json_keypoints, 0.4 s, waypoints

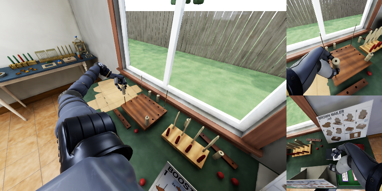R 375 -398 349, -20 73 -65, 85 -20 -49, 28, tips 15 25 124, 23 68 125, 7 68 126, -10 41 66, -21 39 60. L 355 635 237, -3 -55 -83, -100 8 -2, 12, tips 15 -27 124, 16 -63 125, 6 -45 63, -10 -43 56, -22 -42 51. Base. Head 52 41. Camera 102 66 688, 47 59 -66, 78 -62 0
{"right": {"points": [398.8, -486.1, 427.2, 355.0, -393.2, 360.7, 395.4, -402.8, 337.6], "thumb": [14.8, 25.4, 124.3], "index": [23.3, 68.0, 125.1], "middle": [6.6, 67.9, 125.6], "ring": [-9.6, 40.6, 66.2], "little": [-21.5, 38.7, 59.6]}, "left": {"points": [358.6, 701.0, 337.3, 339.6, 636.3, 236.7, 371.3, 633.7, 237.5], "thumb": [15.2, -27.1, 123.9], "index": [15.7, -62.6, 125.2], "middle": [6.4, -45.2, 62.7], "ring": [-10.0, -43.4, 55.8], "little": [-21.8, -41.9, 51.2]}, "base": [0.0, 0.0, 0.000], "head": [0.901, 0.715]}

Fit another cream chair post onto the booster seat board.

{"right": {"points": [399.0, -486.3, 426.7, 355.3, -393.4, 360.2, 395.4, -402.9, 337.3], "thumb": [14.9, 25.4, 124.2], "middle": [6.6, 68.0, 125.5], "ring": [-9.7, 40.6, 66.3], "little": [-21.1, 39.1, 59.3]}, "left": {"points": [357.7, 706.6, 323.2, 344.9, 641.4, 222.8, 364.9, 640.0, 223.1], "thumb": [17.1, -46.7, 117.4], "index": [18.7, -43.6, 118.3], "middle": [6.3, -45.2, 62.6], "ring": [-10.2, -43.7, 55.5], "little": [-21.1, -41.1, 51.9]}, "base": [-0.1, 0.0, 0.000], "head": [0.898, 0.715]}
